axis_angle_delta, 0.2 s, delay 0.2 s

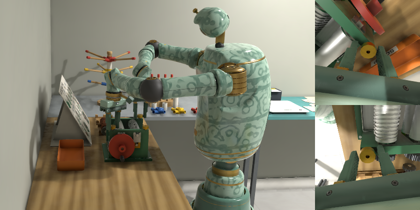R 396 -149 156, 0 1 -100, 96 27 1, 36. L 522 36 156, 1 0 -100, 74 67 0, 36. Base. Camera 503 1817 708, -9 -97 -25, -100 8 5

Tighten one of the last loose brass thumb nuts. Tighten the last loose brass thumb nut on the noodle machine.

right position: 0.0 0.0 0.0; rotation: 0.00 -0.01 1.00 49.8; gripper: 1.4
left position: 0.0 0.0 0.0; rotation: -0.01 0.00 1.00 49.7; gripper: 1.4
base: 0.0 0.0 0.0
